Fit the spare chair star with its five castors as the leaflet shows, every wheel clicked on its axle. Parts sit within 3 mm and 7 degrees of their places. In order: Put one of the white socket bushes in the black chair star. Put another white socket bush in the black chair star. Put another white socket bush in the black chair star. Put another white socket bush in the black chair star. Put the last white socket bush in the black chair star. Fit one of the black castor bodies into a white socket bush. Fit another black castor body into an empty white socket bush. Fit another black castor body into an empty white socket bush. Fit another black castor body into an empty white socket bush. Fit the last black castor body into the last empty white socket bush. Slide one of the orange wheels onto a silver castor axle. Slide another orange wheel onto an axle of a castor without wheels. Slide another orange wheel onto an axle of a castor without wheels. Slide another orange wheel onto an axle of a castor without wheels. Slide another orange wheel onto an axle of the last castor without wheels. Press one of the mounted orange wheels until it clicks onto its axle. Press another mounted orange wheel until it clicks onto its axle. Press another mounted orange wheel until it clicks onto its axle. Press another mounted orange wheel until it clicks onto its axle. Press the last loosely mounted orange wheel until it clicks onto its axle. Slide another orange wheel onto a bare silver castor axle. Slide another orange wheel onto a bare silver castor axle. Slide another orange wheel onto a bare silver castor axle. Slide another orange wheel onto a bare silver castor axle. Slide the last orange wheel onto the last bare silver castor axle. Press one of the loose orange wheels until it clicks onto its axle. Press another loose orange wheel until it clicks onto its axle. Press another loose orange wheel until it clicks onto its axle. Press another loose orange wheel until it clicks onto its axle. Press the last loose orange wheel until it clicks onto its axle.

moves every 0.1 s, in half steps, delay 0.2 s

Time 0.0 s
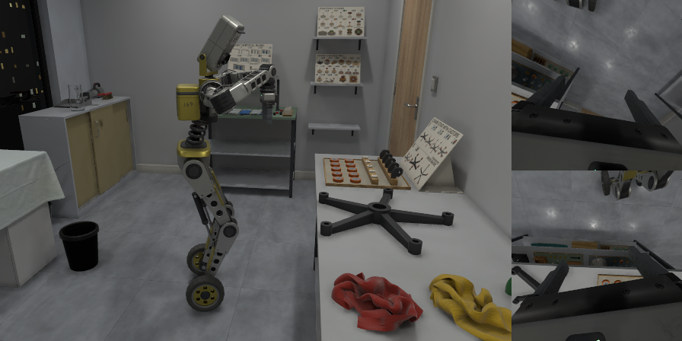C518 R510585685500600500484500599110e466555633 L512599850500600500484500599110e451556887

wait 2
R502502501502504499500
R503502503504512499500
R505504503504520499500
R507506504506528498500
R510508505510536499500
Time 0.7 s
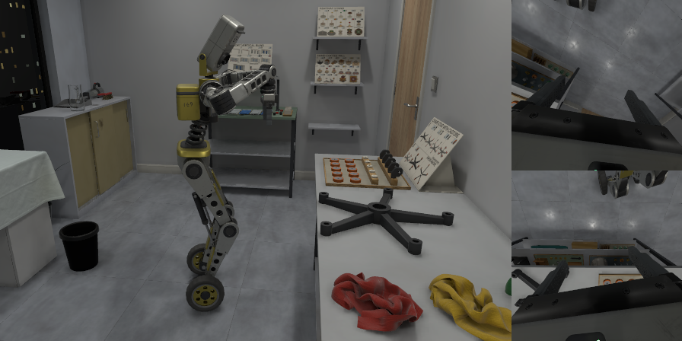C518 R511586685501600502493498600110e466556633 L512599850500600500484500599110e451556887

R514510504512544499500
R515512502513552501500
R515512500513558501500
R516510499515566502500
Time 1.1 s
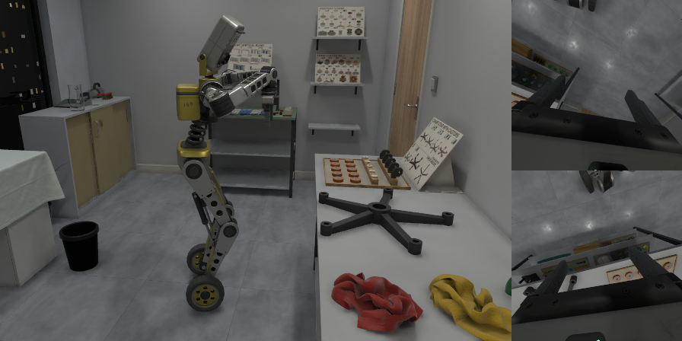C518 R513588686503600508519491598110e466558633 L512599850500600500484500599110e451556887

R517510495516572504500
R518512491516576506500
R517512487518580505500e474518497
R517512480518584505500e463500494
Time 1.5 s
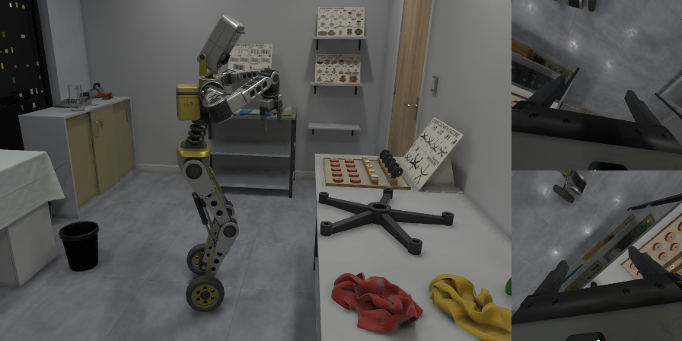C518 R517590685508598518569482570110e463565632 L512599850500600500484500599110e451556887

R518510474517590508500e463490494
R518508468517596510500e463492496
R516506462517594510500e464498498
R515504458517590508500e466496499
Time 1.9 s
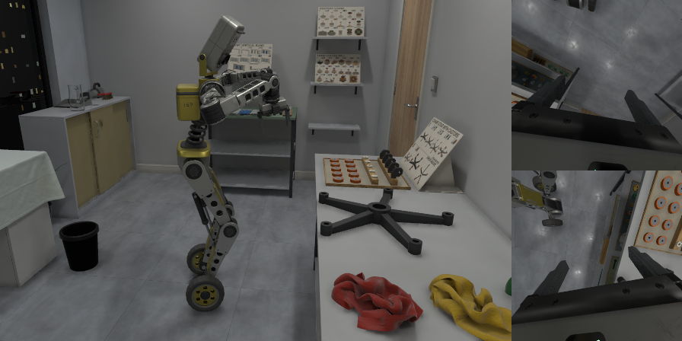C518 R520592681515596523596480520110e457565631 L512599850500600500484500599110e451556887

R513502457514586506500e466490499
R510500455514582506500e466486499
R510496455514578504500e466484499
R508494456511574503500e473482499
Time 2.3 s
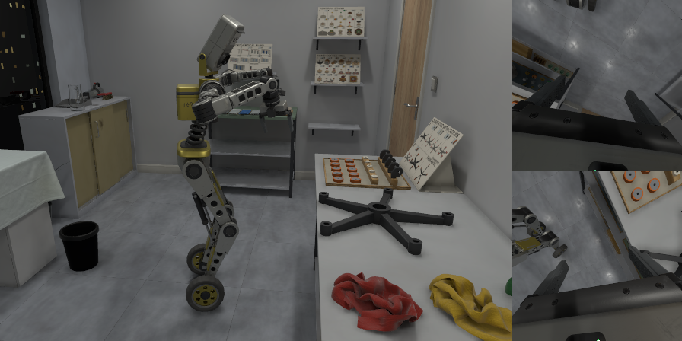C518 R524593671525595521585489448110e447563631 L512599850500600500484500599110e451556887

R506494457509568502500e475480501
R505492461509560502500e478478502 Le499496498
R505490465508552500500e482478503
R504490470506546500500e486484502
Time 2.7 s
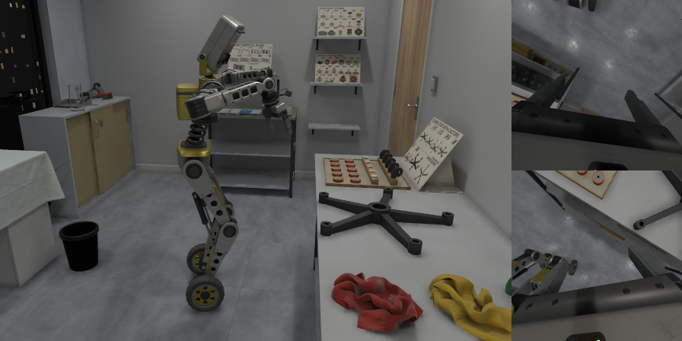C518 R525592663532594514553495415110e443560631 L512599850500600500484500599110e451556887

R505490474506538498500e488482501 Le500506500
R503494480504530499500e490482503
R502494485502520499500
R502496491501512498500
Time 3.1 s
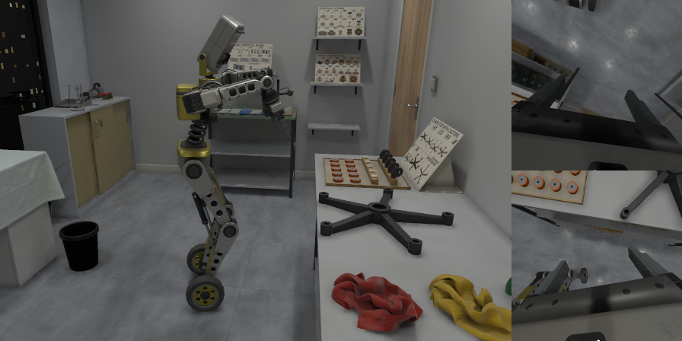C518 R526590657536593508524499403110e440556632 L512599850500600500484500599110e451555887

hold
R500500500500502500500
hold
hold
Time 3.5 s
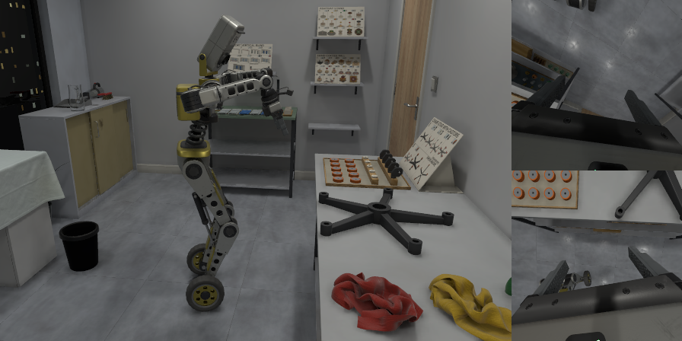C518 R526589655537593506516500401110e438554632 L512599850500600500484500599110e451556887

L493498506498494501500
L485498513496486501500
L474496524490472503500
L462494536487460504500
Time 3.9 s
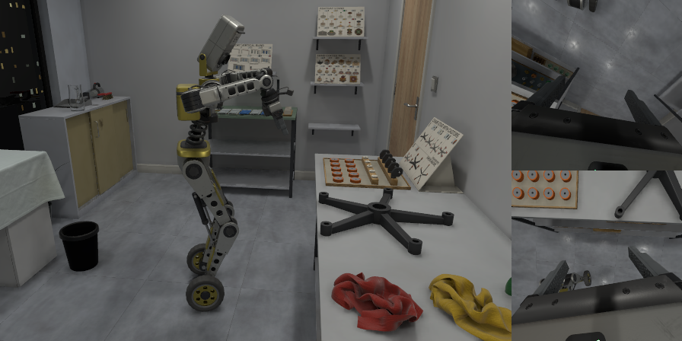C518 R526589655537593506515500401110e438554632 L511599851500600499481501598110e451556887

L451492547482450503500
L444492551480444504500
L443490554481440506500
L443490556481438506500
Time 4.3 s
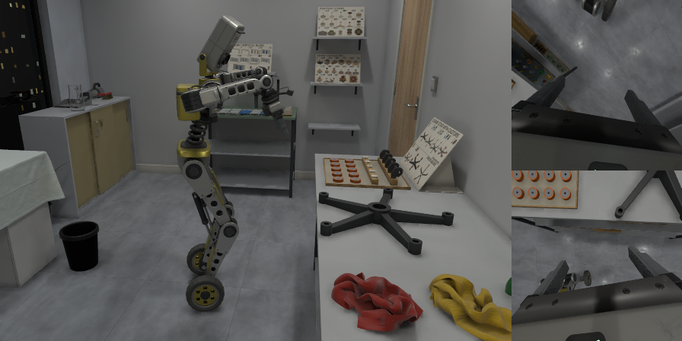C518 R526589655537593506515500401110e439554632 L501597861500599486447512584110e434558890

L443490556481440506500
L445490555479440506500
L445490555479440506500
L445490555481440506500e435514477
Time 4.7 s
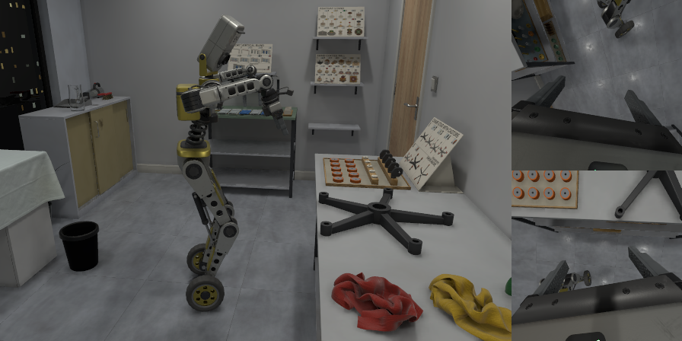C518 R526589655537593506515500401110e439554632 L489595873506596472415520549110e416560888

L445488555481440506500
L448488557481440506500
L448490559481440506500
L448490559481440506500
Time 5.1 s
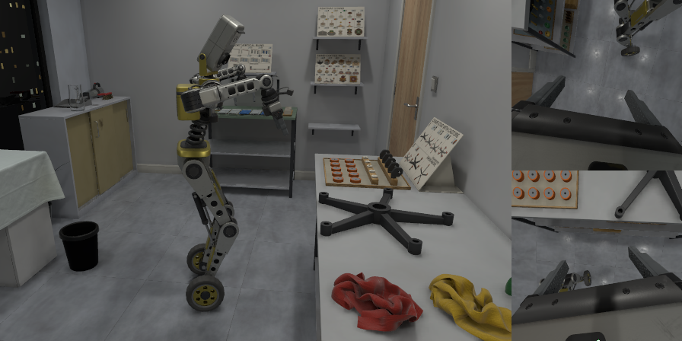C518 R526589655537593506515500401110e438554632 L477593885517591463402520504110e402562883

L446490559481440506500e460510478
L446490559481440506500
L448490559480440504500
L449490560481440506500
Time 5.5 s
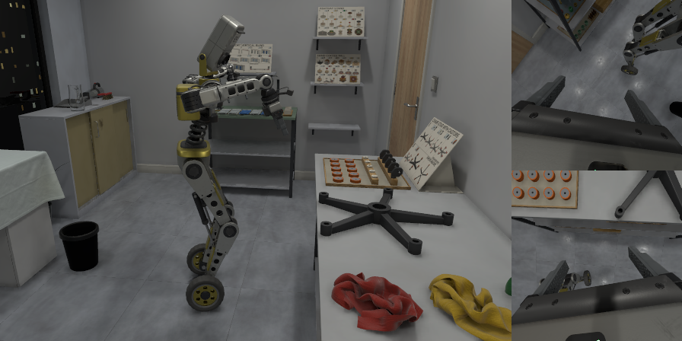C518 R526589655537593506515500401110e438555632 L466590898531586461410513458110e393564878

L453490555483446505500
L459492547485456504500
L472494533490468503500
L483496520494480502500e495504495
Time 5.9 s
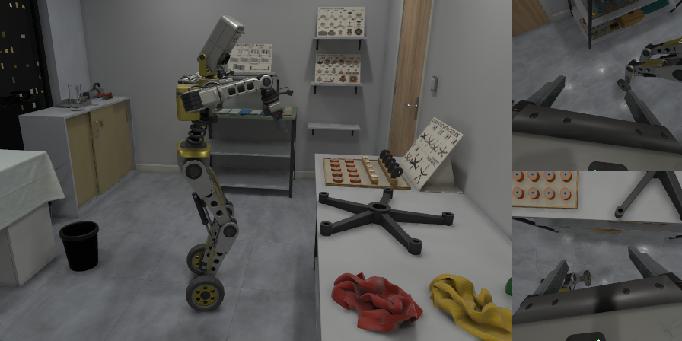C518 R526589655537593506515500401110e439555632 L456589908543583464431504427110e388563876

L492500509
L499502502500498500500
hold
hold
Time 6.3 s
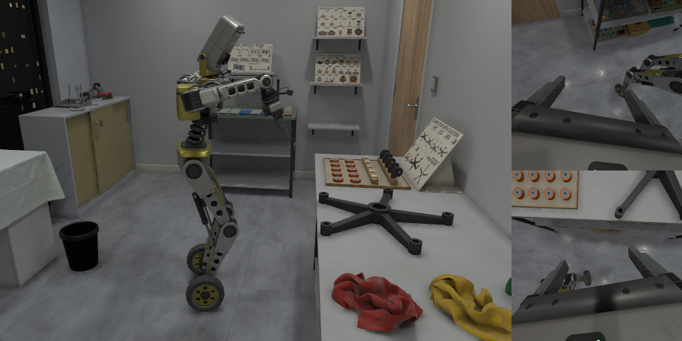C518 R526589655537593506515500401110e438554632 L453588912547582466441500419110e387564874

hold
R500508500e500508500 L500508500e501508502
R500522500e500522500 L500522500e501522502
R500536500e500538500 L500536500e502538501
R500548500e498540501 L500548500e500542500
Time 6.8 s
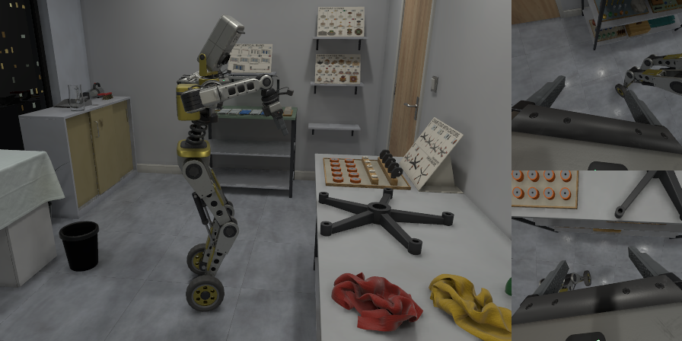C518 R526590655537593506515500401110e438556632 L453590912546582466441500419110e387566874

R500552500e498540501 L500552500e498542499
R500548500e498542501 L500548500e500542500
R500544500e500544500 L500544500e500544500
R500540500e500542500 L500540500e500542500
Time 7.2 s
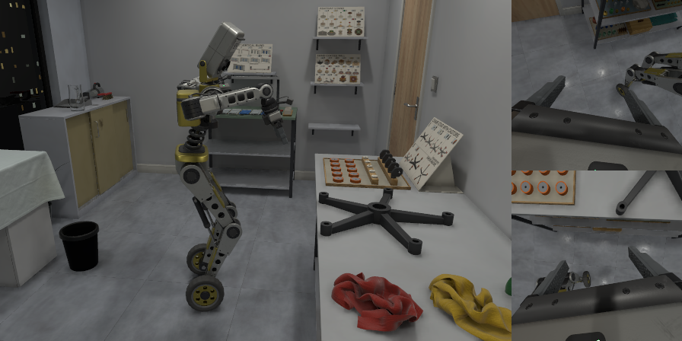C518 R526599655537593506515500401110e438563632 L453598912547582466441500419110e387573874

R500542500e500542500 L500542500e500542500
R500542500e500544500 L500542500e500544500
R500540500e502546499 L500542500e501546502
R500532500e504546499 L500532500e503544503
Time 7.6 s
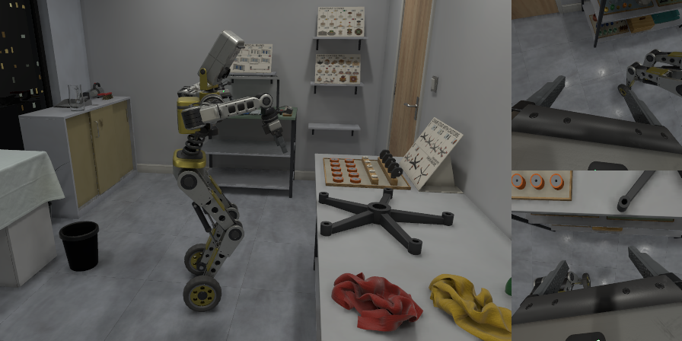C518 R526610655537593506515500401110e438575632 L453609912547582466441500419110e387584874

R500520500e504532499 L500518500e501526502
Le500508500
hold
hold
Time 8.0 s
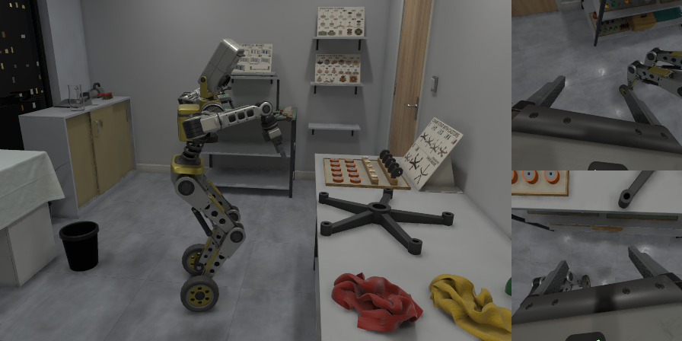C518 R526616655537593506515500401110e438581632 L453615912546582466441500419110e387590875

hold
hold
B500500498
B500500493
B500500485
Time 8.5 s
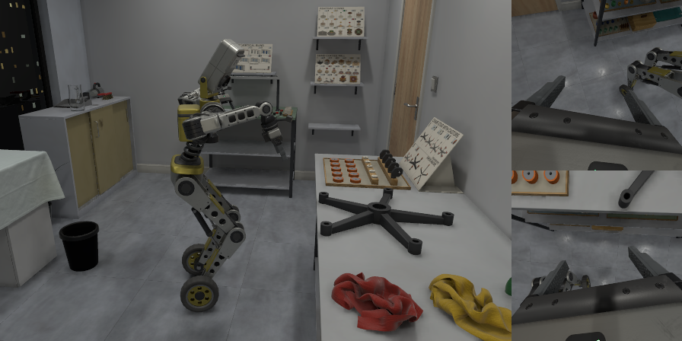C518 R526616655537593506515500401110e438581632 L453615912547582466441500419110e387590875

B500500476
R499500498 L502500499 B500500467
B500500460
L502500499 B500500453
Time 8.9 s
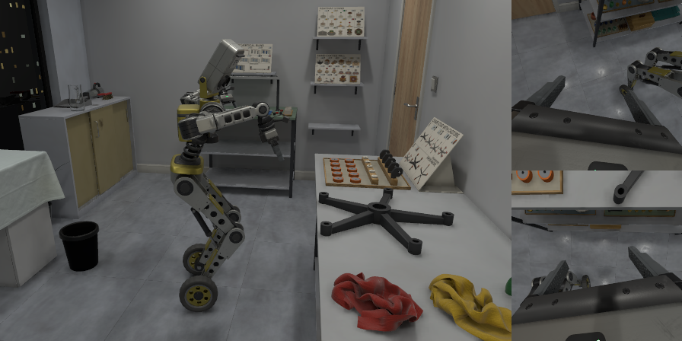C518 R521616650537593504510500401110e430581632 L461615910545582464437500422110e395590877

B500500446
R497500499 B500500440
L502500499 B500500434
B500500429
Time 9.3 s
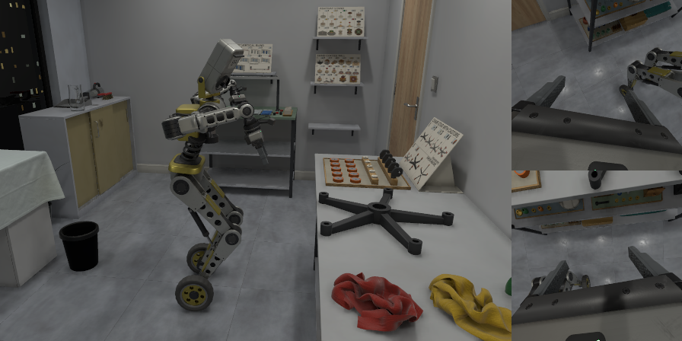C518 R503616637538593498495500400110e409581633 L484615904539582458426500433110e414590881

B500500425
B500500422
B500500420
B500500418
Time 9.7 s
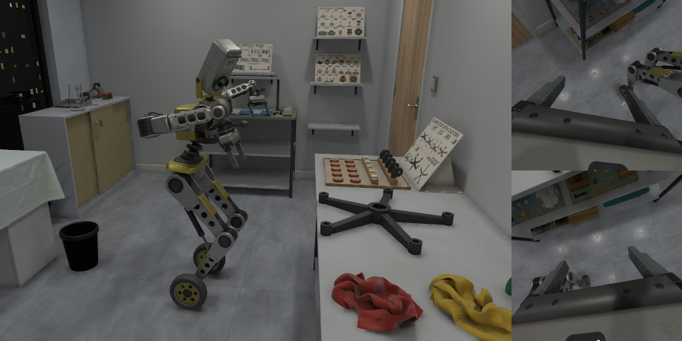C518 R475616624536593490474500403110e382581641 L514615888529582450413500450110e442590881

B500500417
B500500416
B500500417
B500500419
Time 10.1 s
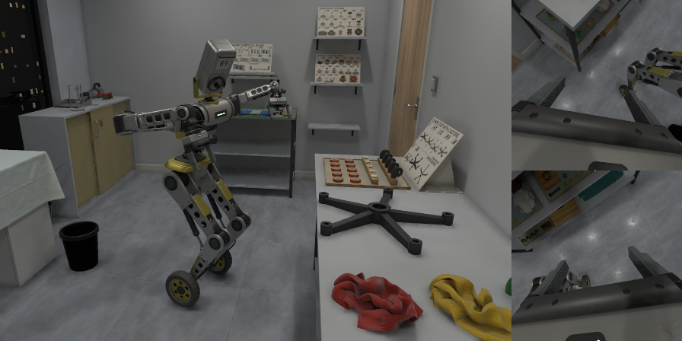C518 R441616617533593482451500413110e354581656 L543615863516582445404500473110e472590874

B500500422
B500500425
B500500429
B500500434
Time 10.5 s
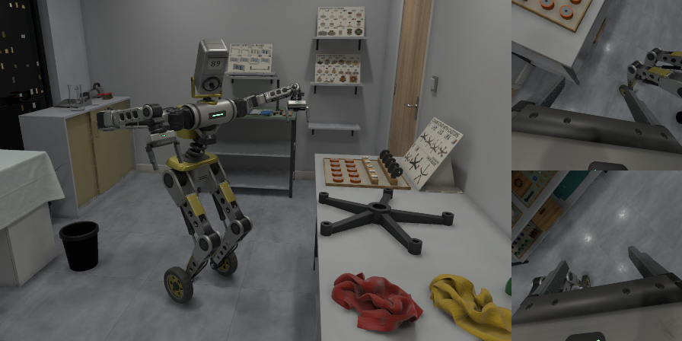C518 R406616618528593474432500427110e332581676 L565615833502582443400500497110e498590861

B500500439
B500500445
B500500452
L500500502 B500500459
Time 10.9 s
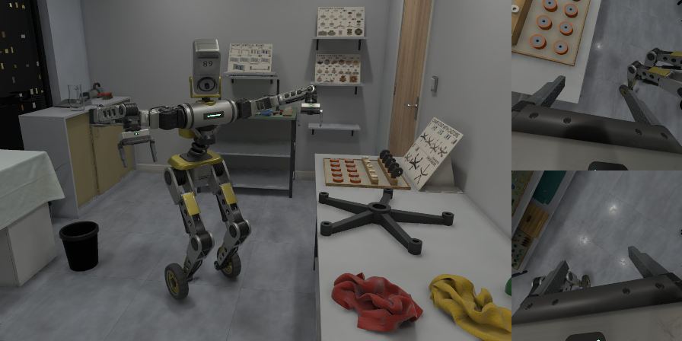C518 R382616624523593470420500440110e321581691 L576615808492582443401500514110e512590849

R502500498 B500500467
B500500475
B500500483
R502500500 L500502502 B500500491
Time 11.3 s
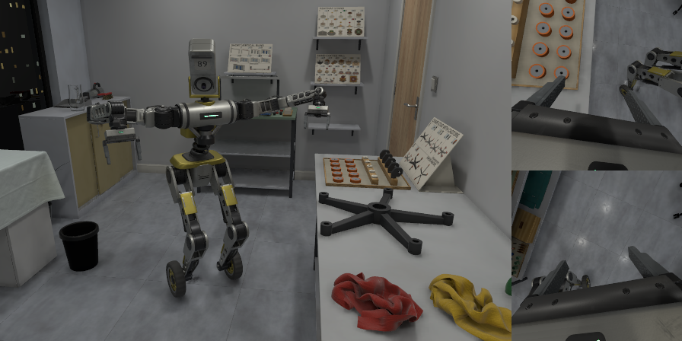C518 R365616631518593467413500451110e313581707 L581615788484582445404500527110e524590837

B502500498
L500500502 B508500501
B516500501
B525500500
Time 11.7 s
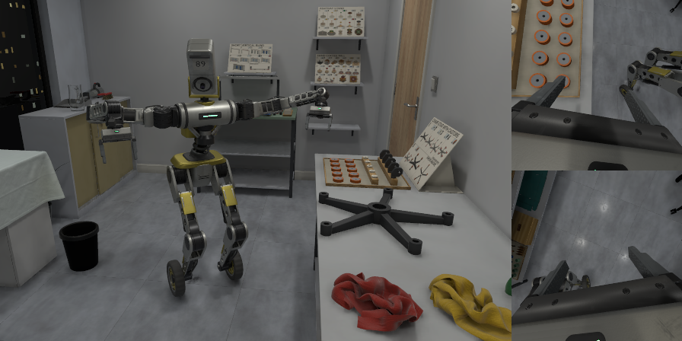C518 R362616632518593467411500454110e312581708 L582615784483582445404500530110e525590835

B533500500
B540500500
B546500500
B553500500
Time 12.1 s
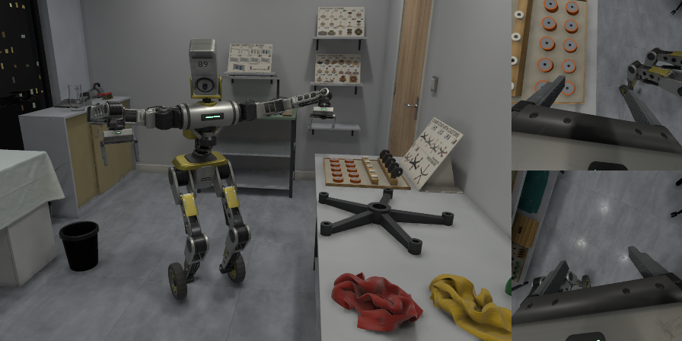C518 R367616624518593467412500453110e317581699 L586615776483582445404500529110e530590827

B558500500
B562500501
B566500501
B569500501
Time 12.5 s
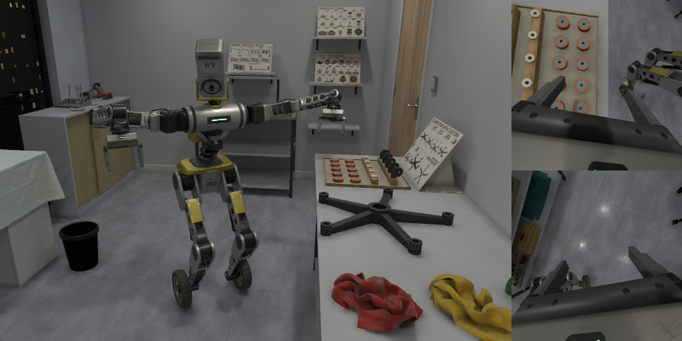C518 R377616604518593467412500453110e327581680 L597615757483582445404500529110e540590807

B571500500
B571500500
B571500500
B571500501
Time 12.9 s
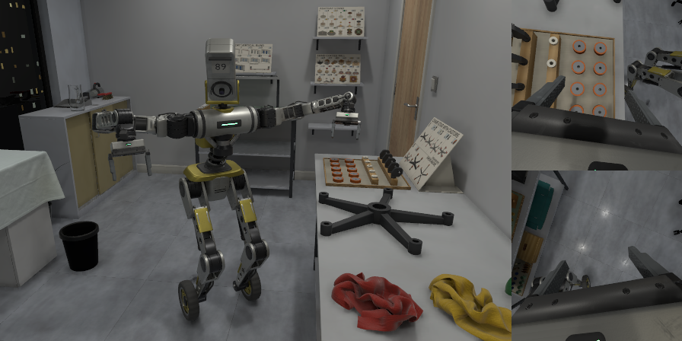C518 R393616575518593467412500453110e345581647 L612615727483582445404500529110e557590774

B569500501
B566500501
B561500500
B557500500
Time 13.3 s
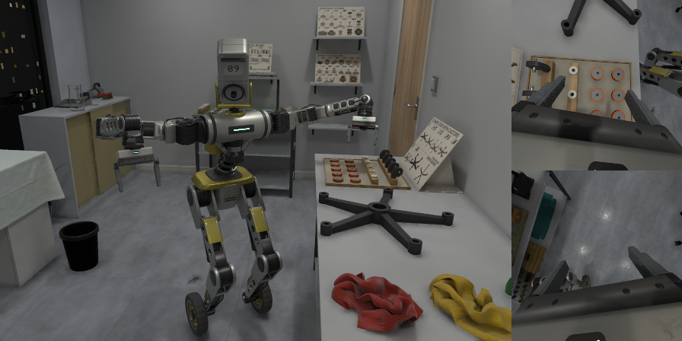C518 R406616551518593467412500453110e356581626 L625615704483582445404500529110e568590754

B552500500
B546500501
B539500501
B531500500
